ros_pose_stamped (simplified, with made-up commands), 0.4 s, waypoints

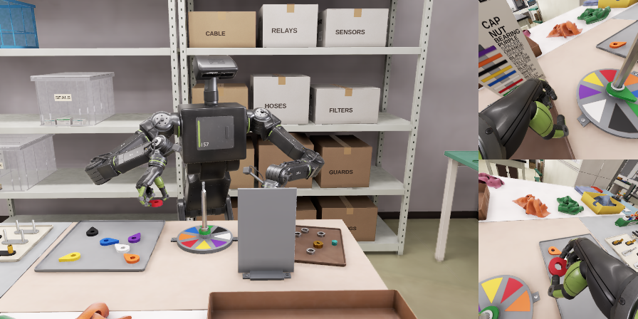R 439 -275 145, 30 21 -93, 58 -82 1, 23, tips 16 21 107, 16 73 108, 6 45 64, -10 42 57, -22 41 52. L 525 17 56, -18 -33 -93, -87 49 -1, 22, tips 17 -21 106, 17 -73 108, 6 -44 74, -10 -40 65, -21 -39 59. Base. Camera 1701 -311 642, -93 24 -26, 25 97 0
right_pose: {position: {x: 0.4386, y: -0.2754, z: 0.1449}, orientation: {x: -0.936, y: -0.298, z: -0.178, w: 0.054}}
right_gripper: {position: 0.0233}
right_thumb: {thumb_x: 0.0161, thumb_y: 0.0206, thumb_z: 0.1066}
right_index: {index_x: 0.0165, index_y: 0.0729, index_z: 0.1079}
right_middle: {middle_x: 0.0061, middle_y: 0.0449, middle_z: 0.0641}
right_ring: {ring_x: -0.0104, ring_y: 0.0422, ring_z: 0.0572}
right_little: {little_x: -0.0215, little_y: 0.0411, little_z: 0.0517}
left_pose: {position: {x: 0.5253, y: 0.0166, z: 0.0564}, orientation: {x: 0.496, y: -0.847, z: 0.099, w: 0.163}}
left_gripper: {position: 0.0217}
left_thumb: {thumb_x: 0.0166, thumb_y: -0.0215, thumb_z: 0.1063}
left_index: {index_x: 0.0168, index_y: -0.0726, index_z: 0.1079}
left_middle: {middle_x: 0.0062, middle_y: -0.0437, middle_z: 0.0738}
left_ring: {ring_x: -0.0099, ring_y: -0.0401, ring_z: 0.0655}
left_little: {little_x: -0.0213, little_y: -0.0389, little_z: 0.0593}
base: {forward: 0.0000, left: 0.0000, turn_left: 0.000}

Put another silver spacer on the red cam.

right_pose: {position: {x: 0.4369, y: -0.2037, z: 0.2024}, orientation: {x: -0.851, y: -0.490, z: -0.165, w: 0.090}}
right_gripper: {position: 0.0083}
right_thumb: {thumb_x: 0.0171, thumb_y: 0.0256, thumb_z: 0.1056}
right_index: {index_x: 0.0175, index_y: 0.0679, index_z: 0.1069}
right_middle: {middle_x: 0.0061, middle_y: 0.0449, middle_z: 0.0633}
right_ring: {ring_x: -0.0104, ring_y: 0.0432, ring_z: 0.0562}
right_little: {little_x: -0.0215, little_y: 0.0421, little_z: 0.0507}
left_pose: {position: {x: 0.5712, y: 0.0910, z: 0.0523}, orientation: {x: 0.468, y: -0.862, z: 0.097, w: 0.169}}
left_gripper: {position: 0.0216}
left_thumb: {thumb_x: 0.0166, thumb_y: -0.0214, thumb_z: 0.1063}
left_index: {index_x: 0.0170, index_y: -0.0733, index_z: 0.1077}
left_middle: {middle_x: 0.0062, middle_y: -0.0433, middle_z: 0.0733}
left_ring: {ring_x: -0.0099, ring_y: -0.0402, ring_z: 0.0653}
left_little: {little_x: -0.0209, little_y: -0.0389, little_z: 0.0593}
